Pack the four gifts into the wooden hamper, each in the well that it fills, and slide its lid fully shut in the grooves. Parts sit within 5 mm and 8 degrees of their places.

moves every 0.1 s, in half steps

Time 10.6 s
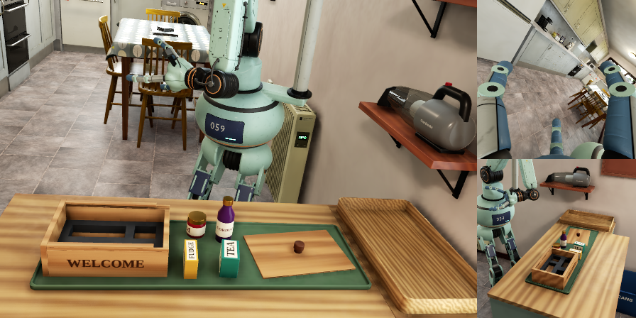C525 R441578556416507554552482583142t500418647i571541647m429541647e495492550

hold
B505497500
B516491500
B529483500
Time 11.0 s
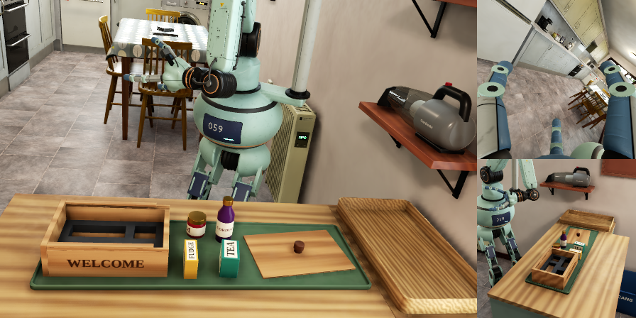C525 R438577553416507554552482583142t500418647i571541647m429541647e493492548

B537479500
B536479500
B526485500
B512493500
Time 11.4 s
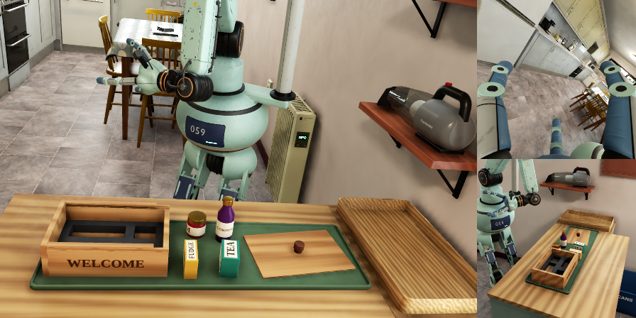C525 R424578542416507554553481583142t500418647i571541647m429541647e480492537

hold
hold
hold
hold
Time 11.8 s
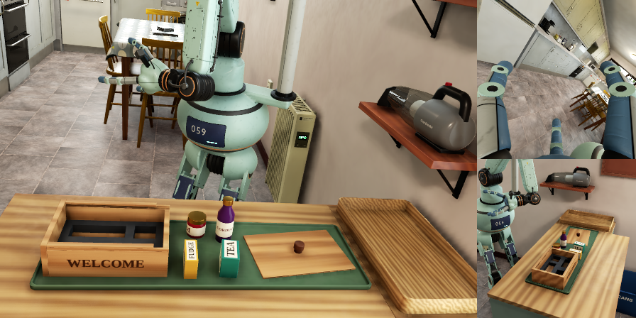C525 R426577543416507554552482583142t500418647i571541647m429541647e480492537

hold
hold
hold
R503504503498506499500t500512500i490494500m510494500
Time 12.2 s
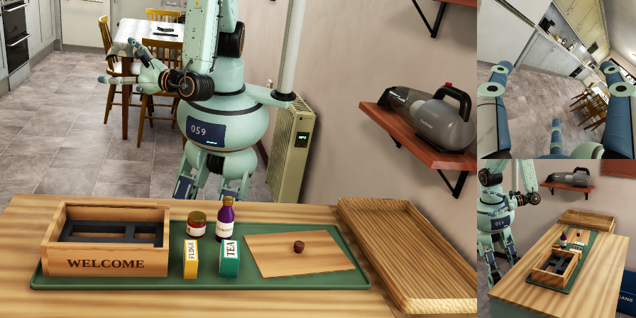C525 R426578543417507555553482583142t500418647i571541647m429541647e480492537

R508510509496512499500
R514516515494520498500t500511500i491495500m509495500
R521522519494526498500t500507499i491495499m509495499
R527528521492532498500t500506500i491495500m509495500
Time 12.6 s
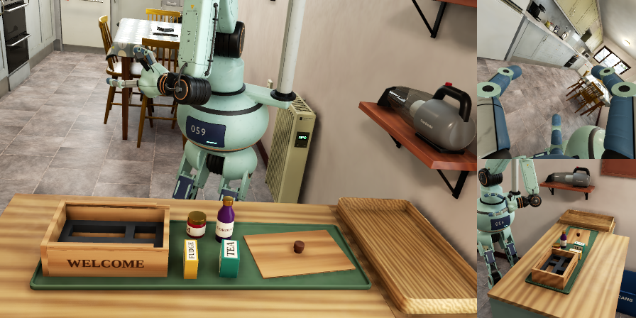C525 R430582547427510567566485574117t500433647i557533647m443533647e479494535

R532530520490536497500t500505500i491495500m509495500
R537532517490536497500t500506500i490494500m510494500
R540532514490536497500t500507500i490494500m510494500
R543532511490538497500t500508500i490494500m510494500
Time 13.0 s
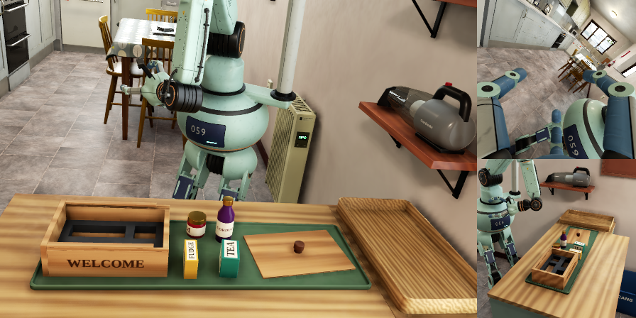C525 R437588550445516582581488557097t500439647i547527647m453527647e477498531

R544532507491538495500t500508500i490494500m510494500
R546532501491536495500t500508500i490494500m510494500
R547532497490536497500t500508500i490495500m510495500
R548532493492538498500t500508500i495498500m505498500
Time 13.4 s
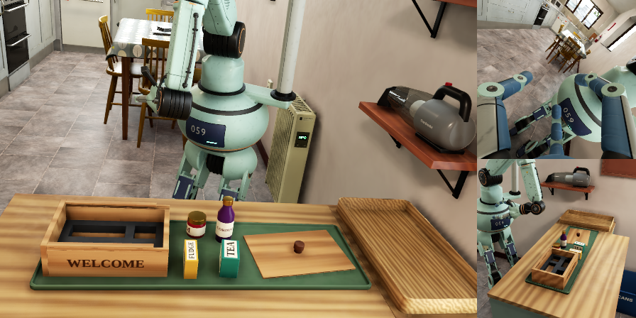C525 R450596551473524593595489531070t500450647i535520647m465520647e474502529

R550532488493538496500t500511500i496498500m504498500
R549530483491538495500t500508500i499499500m501499500
R550528479491538495500t500508498i487492496m513492496
R552528474491538495500t500504500i499499500m501499500
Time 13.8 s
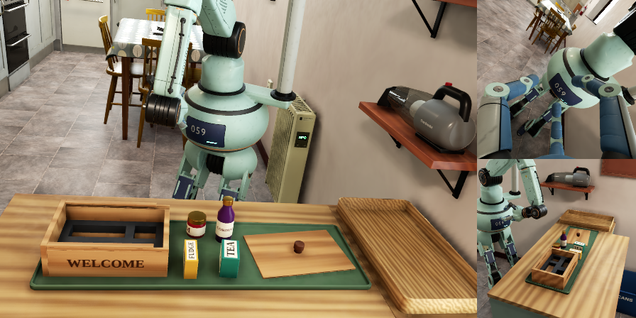C525 R462603547500530595599486504053t500461646i528516646m472516646e471507526

R551530469493538496500t500509498i491495497m509495497
R548528464493538494500t500501501i505503502m495503502
R547526462492536493500i504503501
R547524455492538493500m494503501
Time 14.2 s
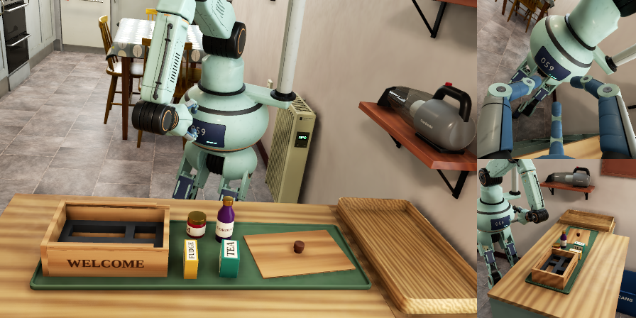C525 R473609538527535590596482478055t500463647i530518647m470517647e468512524

R545522453493538494500
R543520448493538494500
R540520443493538494500i501500500
R537518440494538492500
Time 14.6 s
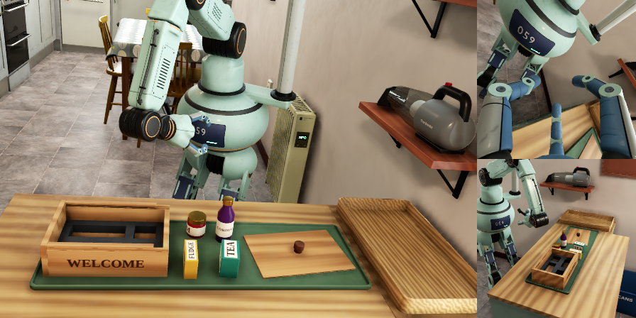C525 R483614526552537577585476453058t500463647i532519647m468518646e465517522

R533516437492538491500
R531512432492538491500
R527510429494538492500
R524510428494538492500
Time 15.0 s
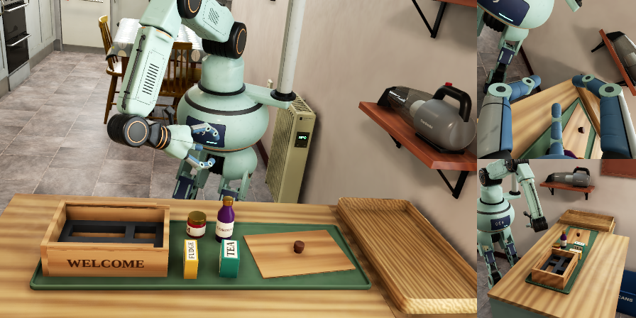C525 R490616510573536558568469433058t500463647i532519647m468518646e462522521

R518508424493536489500
R515506423493536489500
R511506422493538489500
R505508420493538488500
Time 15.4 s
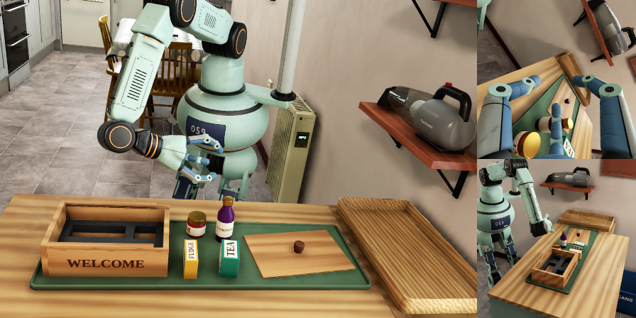C525 R493617492588532534545460420058t500463647i532519647m468518646e458528520

R499508418493536488500
R495506419493536488500
R492508422493536488500
R489512432493532488500
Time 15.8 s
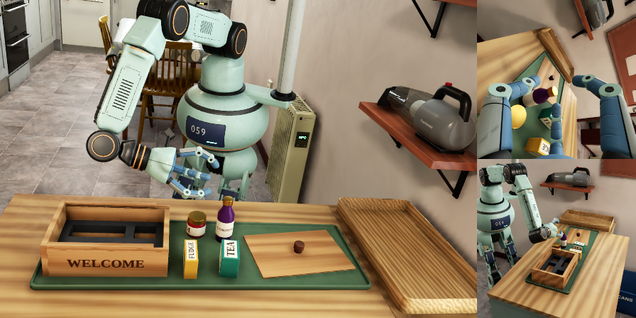C525 R492619474597524509519453414058t500463647i532519647m468518646e455536519

R487518446495524490500
R492524471497514495500
R498526493
R500516500
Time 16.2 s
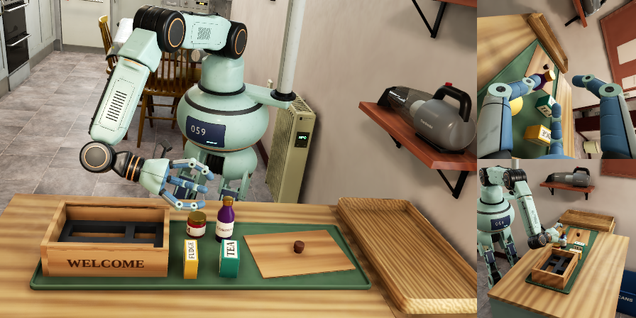C525 R491623468598521500510451413058t500463647i532518647m468518646e453543518

R502508501
hold
hold
hold
R511508505t500505500i496497500m504498500
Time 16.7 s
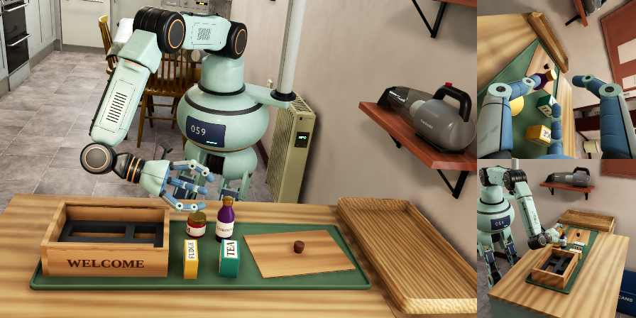C525 R491624469598521500510451413058t500463647i532518647m468518646e453544518

R524516509
R537520509t500505500i496497500
R543518509t500505500i495498500m504498500
R542516506t500505500i495498500m504498500
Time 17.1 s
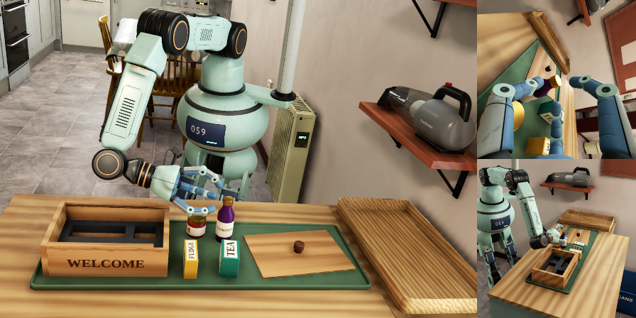C525 R498628470598521500510451413048t500469647i527515647m472516646e456544516

R535510502t500505500i495498500
R527508502t500505500i496497500m504498500
R521506500t500505500i496497500
Rt500505500i496497500m503498500
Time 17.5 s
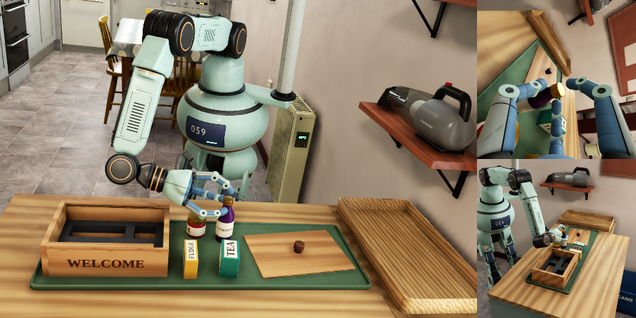C525 R505630471598521500510451413036t500475647i522513647m476514646e460544515

R502500501t500505500i495498500m503498500
R500500500t500505500i495498500m503498500
Rt500505500i495498500m503498500
Rt500505500i496497500m504498500
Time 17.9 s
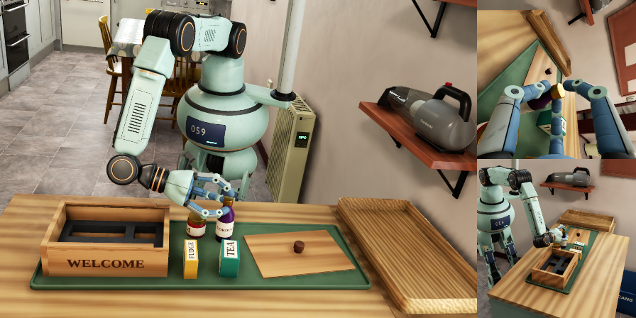C525 R505630471598521500510451413026t500481647i517510647m479512646e460544515

Rt500503500i496497500
Rt500500499i495497500m499500500
Ri495497500
Rt500505498i496497498m505497498
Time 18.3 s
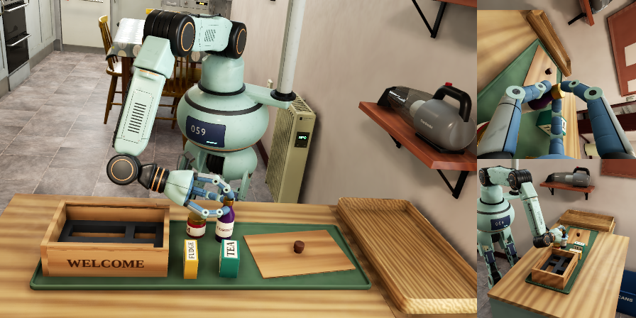C525 R505630471598521500510451413023t500482647i514508648m479512647e460544515

Rt500511496i490494494m512493495
R500498500t500510497i491495494m511494496
R500480500t500510496i489494493m511493495
R500458500499500504500t500511495i488492492m513491494
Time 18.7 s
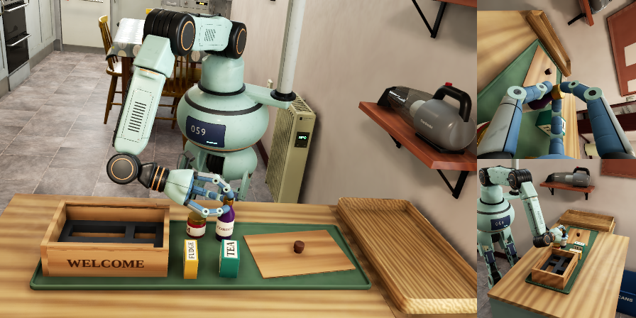C525 R505628471598521500510451413019t500484647i512508646m481511646e460543515

R500438500499498516500t500512495i488491492m515491493
R500426500500494529500t500513494i487491492m516491492
R495422496500492535500t500514493i485490491m518490491
R485426494502492536500t500516492i484489489m519489489
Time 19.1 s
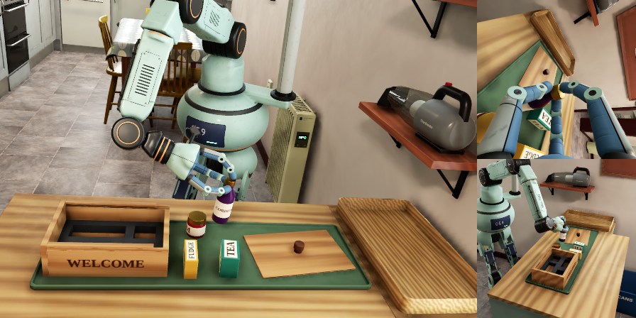C525 R504614470592539503522454414018t500484647i512507646m481511646e464522520

R465440490502492536500i483488488m520488488
R448456485501492538500m520488489
R437478479501492538500t500517492
R433496478501492538500
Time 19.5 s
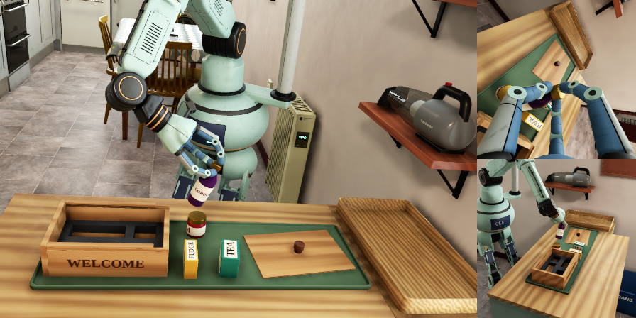C525 R494605468578563508538463415018t500484647i512507646m481510646e466510526

R433510480501492538500
R435516481499492539500
R437522481499492539500
R439524482501492538500
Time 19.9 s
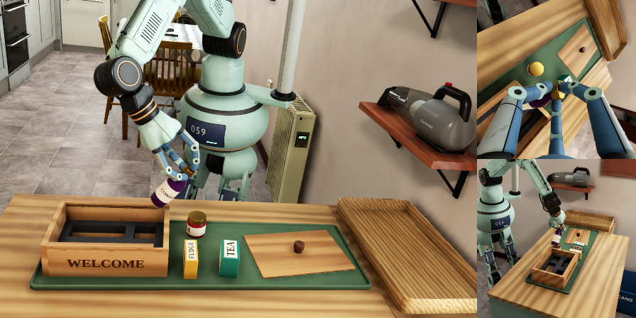C525 R479609464556582512552477418018t500484647i512507646m481510646e466510525

R439526482501492538500
R439526482501492540500i484488489
R439528482501492540500
R441528482501492538500
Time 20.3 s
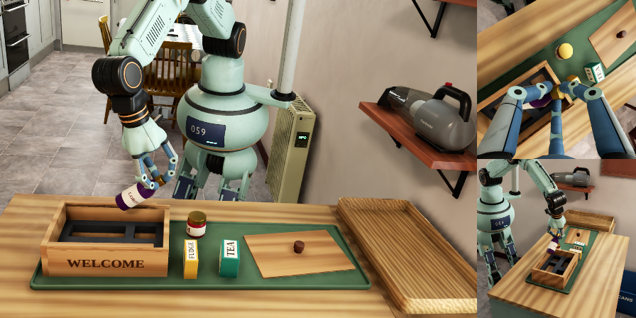C525 R466614460533593515560491420018t500484647i512507646m481510646e467514523

R440534484501492540500
R442540485501492540500
R450548485501492540500
R460554488499492537500
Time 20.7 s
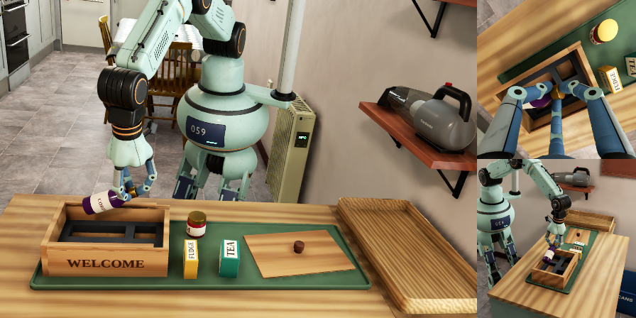C525 R452621457505598517564510424018t500484647i512507645m482510646e469520519

R475556493500494534500
R487554496500494527500
R496544499501496519500t500517491i485488490
R501532502
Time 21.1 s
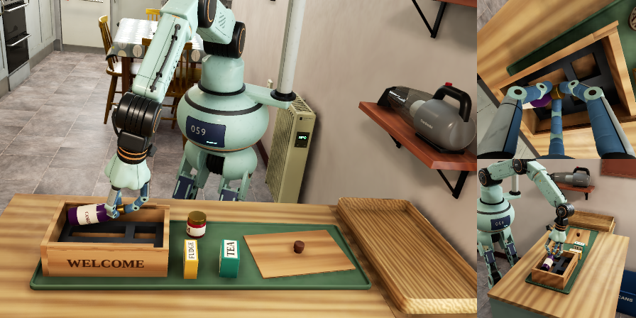C525 R446634455481597517563525427018t500484647i512506646m482511646e472527516

R502516501499498504500
R501508502
R500502500499500502500m518487489
R500500500
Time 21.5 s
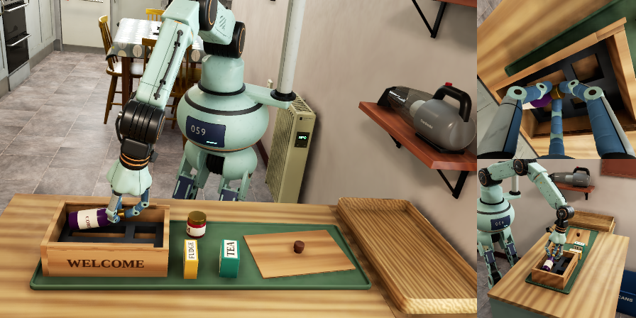C525 R446636455479596516563526427018t500484647i512506646m482511646e473528515

hold
hold
R499504502500502506500
R499508502499504510500
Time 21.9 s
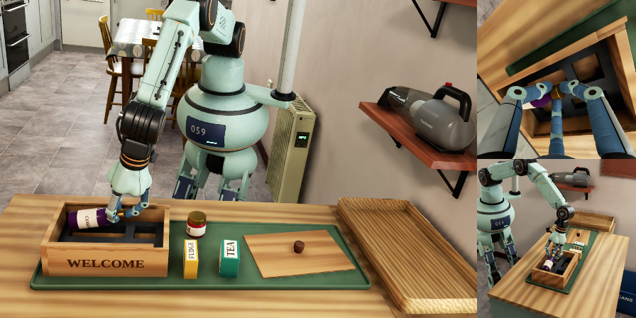C525 R446636455479596517563526427018t500484647i512506646m482511646e473528515

R499508502499504510500
R499506502500502508500i485489490m518486488
R499508502
R500512500
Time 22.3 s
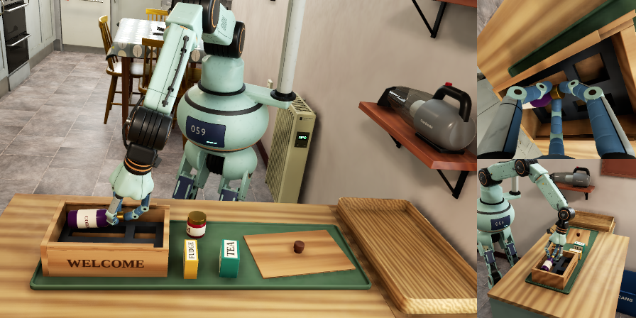C525 R446638456473595517560530426018t500483647i512506646m482510646e474529515

R500520500
R500526500
R500526500
R500522500
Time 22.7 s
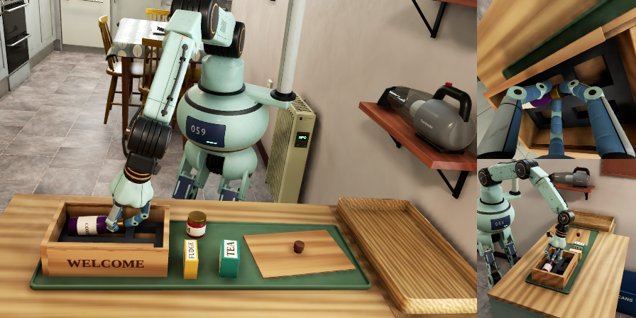C525 R446644456473595517560530426018t500483647i512506646m482510646e474533514

hold
hold
hold
R500500500
Rt500514493i489492494m513489492
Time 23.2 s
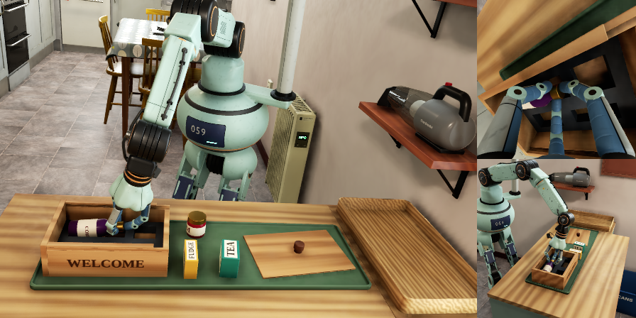C525 R446645456473595517560530426018t500483647i512506646m482510646e474534513

R500502500t500505498i496497498m505496498
Rt500499500i501500500m499501500
Rt500497500i503501500m497502500
Rt500495500i504502500m496502500
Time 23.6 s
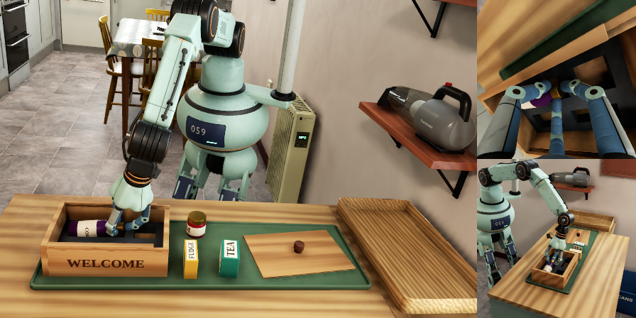C525 R446645456473595517560530426023t500481647i515507646m480512646e474534513

R501498498t500489499i511507500m491505500
R501496498t500491499m494503500
R501494498t500495499i507505500m499501500
R501492498
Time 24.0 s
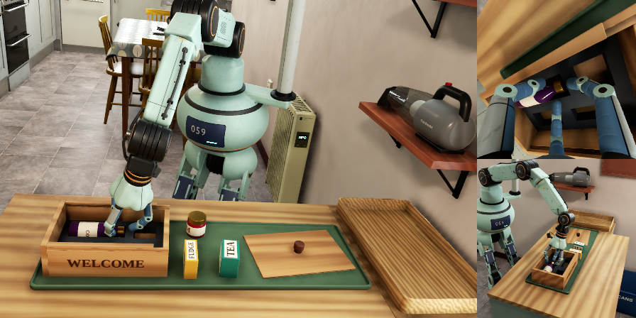C525 R446644455473595517560530426041t500472646i524513646m475515646e474534513

R500484500
R500474500
R500466500
R500464500
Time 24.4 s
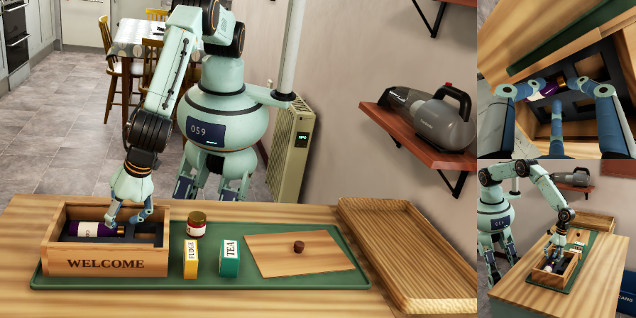C525 R446638455473595516560530426040t500472646i524514646m476514646e475530514

R500472500
R500482500
R500492500
hold
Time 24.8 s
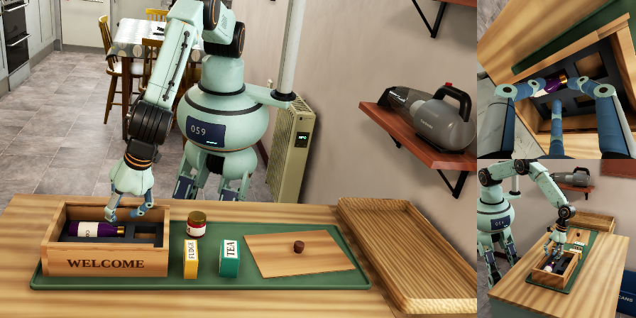C525 R446635455473595517560530426040t500472646i524514646m476514646e475527515

hold
hold
R520496497501494498500t500487500i511507500m489506500
R537494494500484494500t500476500i521513500m478512500
R543492494498474491500t500469500i527516500m472516500
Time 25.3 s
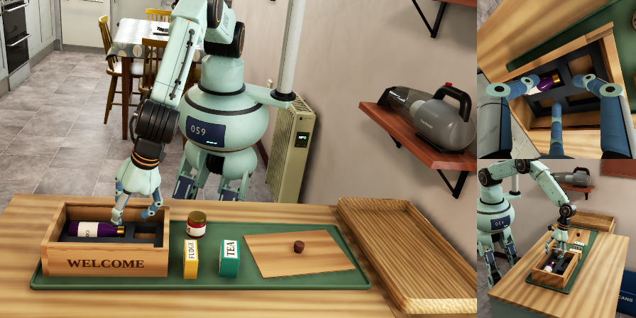C525 R451634454474596514566528431070t500456647i537521647m463521647e476526516

R543494496498468491500
R543496494498464491500i512507500
R543496494498464491500
R542496494498464491500
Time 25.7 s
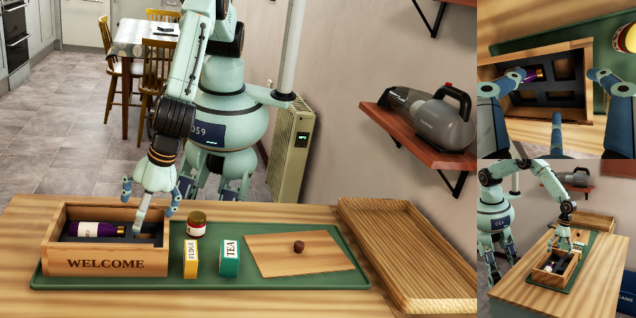C525 R460633453478597507584523451106t500439646i553530647m447530647e480521517

R543496494499464489500
R543496494499464489500
R542496494498466491500
R542496494498464491500
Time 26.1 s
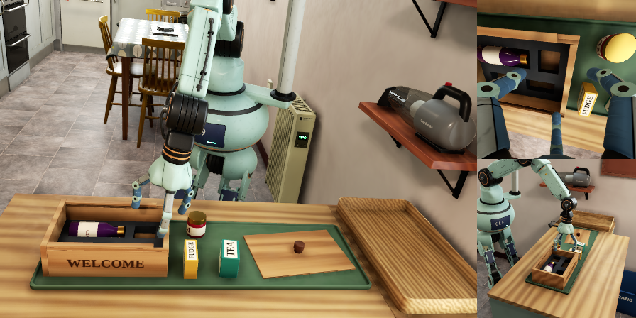C525 R470632451484599501596516475106t500439646i553531647m447531646e483517518

R543498494499464489500
R543496494499464489500
R543496494499464489500
R543496494498464491500
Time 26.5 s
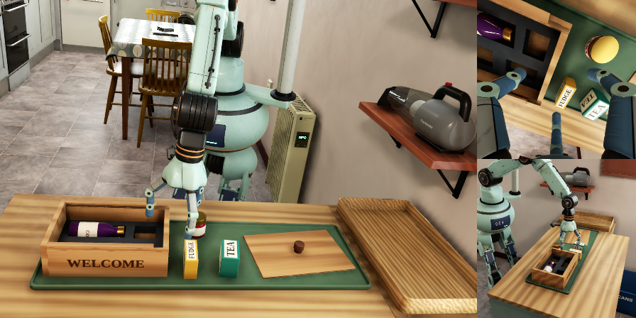C525 R480632450492600496600509503106t500439646i553531647m447531646e486515519

R542496494498464491500
R542496492499464489500
R542498492499466489500
R542498494499466489500
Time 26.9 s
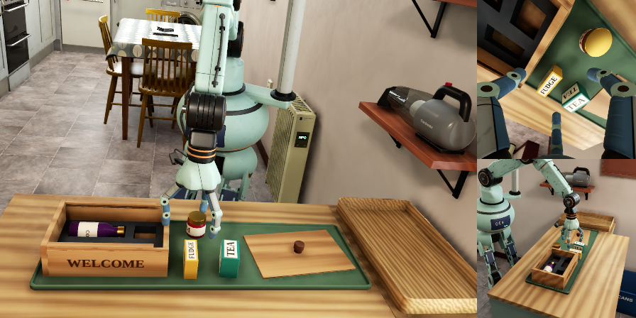C525 R489631448500600494596502529106t500439646i553531647m447531646e488515519

R542498494498464491500
R542496494497464491500
R542496494499464489500
R543498494499464489500
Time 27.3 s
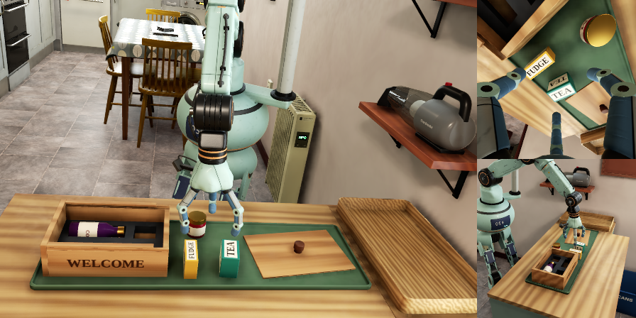C525 R499630447509599495584496554106t500439646i553531647m447531646e490515519

R544500492499464489500
R543500494499464489500
R542500494498464491500
R542502494498466491500
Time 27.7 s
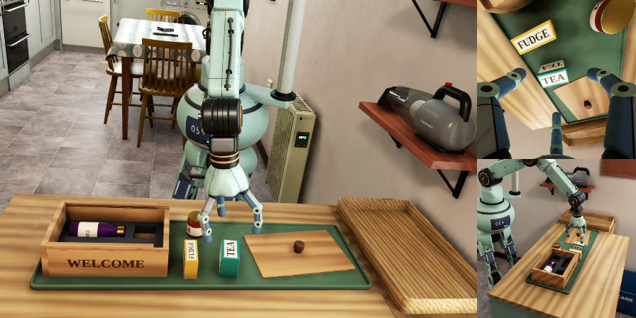C525 R508630445517599497566491575106t500439646i553531647m447531646e492518517

R542506492499466489500
R535512494498468491500
R529514494498474493500
R520518497499484496500
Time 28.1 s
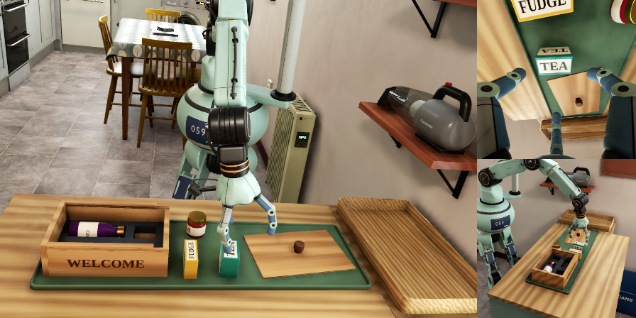C525 R516633444523597501547488587106t500439646i553531647m447531646e495523515

R509520498499492496500
R504516501
R500506500500498500500
R500500500
